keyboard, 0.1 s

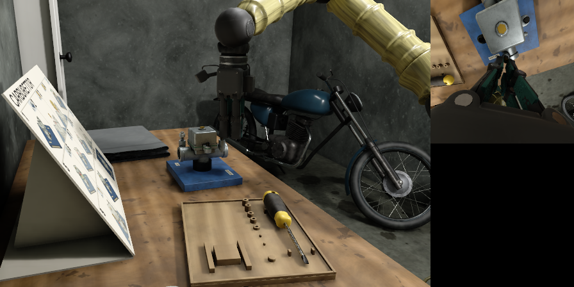R 41 226 877, -1 100 0, 29 0 96, 8. Camera 1164, 0 28 96, 100 -1 0

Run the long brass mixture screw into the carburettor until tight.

> d1 w4 q10 z15
